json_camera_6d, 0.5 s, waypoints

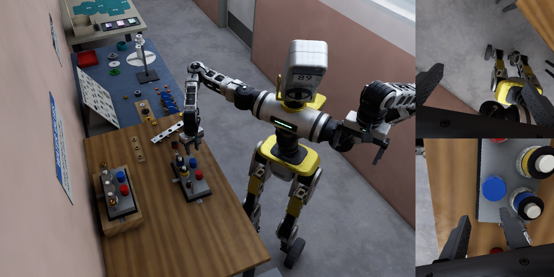R -74 56 1557, 2 72 69, -78 45 -44, 41. L 442 39 970, 2 72 70, -80 -40 44, 110. Base. Camera 2097, -3 -72 -70
{"right": {"position": [-0.074, 0.056, 1.557], "rotation": [0.626, 0.531, -0.572, -0.780, 0.445, -0.440], "gripper": 0.041}, "left": {"position": [0.442, 0.039, 0.970], "rotation": [-0.594, 0.572, -0.565, -0.804, -0.401, 0.439], "gripper": 0.110}, "base": [0.000, 0.000, 0.000]}

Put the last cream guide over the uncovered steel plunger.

{"right": {"position": [-0.080, -0.041, 1.703], "rotation": [0.205, 0.677, -0.706, -0.979, 0.159, -0.131], "gripper": 0.041}, "left": {"position": [0.442, 0.039, 0.970], "rotation": [-0.595, 0.572, -0.565, -0.804, -0.401, 0.440], "gripper": 0.110}, "base": [0.000, 0.000, 0.000]}
